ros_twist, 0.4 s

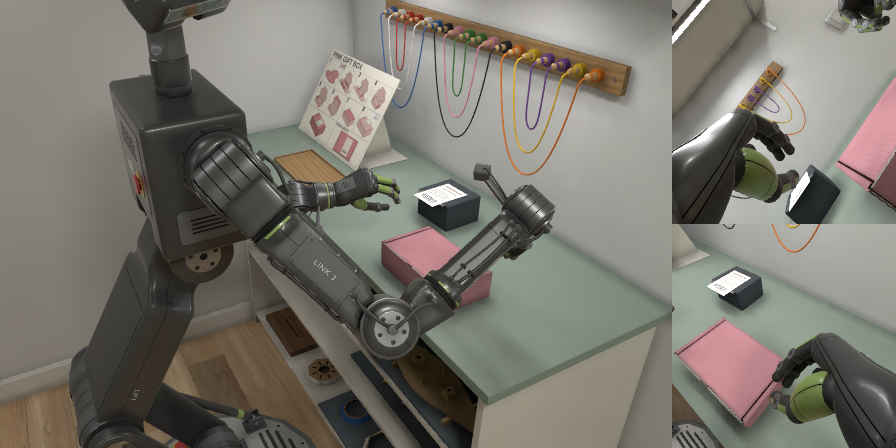R 497 -272 974, -29 46 -84, 93 35 -14, 10, tips 15 34 124, 23 58 125, 6 59 125, -10 40 66, -21 39 60. L 469 8 959, 83 -2 -55, -50 41 -76, 18, tips 15 -30 124, 23 -63 125, 6 -64 125, -10 -40 66, -21 -39 60. Base. Camera -187 -1003 1614, 39 77 -51, 88 -47 -2

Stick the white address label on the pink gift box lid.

right_twist: {linear: {x: 0.000, y: 0.000, z: 0.000}, angular: {x: 0.00, y: 0.00, z: 0.00}}
right_gripper: {position: 0.010}
right_thumb: {thumb_x: -0.001, thumb_y: -0.008, thumb_z: 0.005}
right_index: {index_x: 0.001, index_y: 0.009, index_z: 0.004}
right_middle: {middle_x: 0.000, middle_y: 0.009, middle_z: 0.004}
right_ring: {ring_x: 0.003, ring_y: 0.000, ring_z: 0.001}
right_little: {little_x: -0.001, little_y: 0.000, little_z: -0.001}
left_twist: {linear: {x: 0.078, y: 0.103, z: 0.000}, angular: {x: -0.54, y: -0.10, z: 0.43}}
left_gripper: {position: 0.020}
left_thumb: {thumb_x: -0.001, thumb_y: 0.004, thumb_z: 0.000}
left_index: {index_x: 0.000, index_y: -0.005, index_z: 0.000}
left_middle: {middle_x: 0.000, middle_y: -0.004, middle_z: 0.000}
left_ring: {ring_x: 0.000, ring_y: 0.000, ring_z: 0.000}
left_little: {little_x: 0.000, little_y: 0.000, little_z: 0.000}
cmd_vel: {linear: {x: 0.000, y: 0.000}, angular: {z: 0.000}}
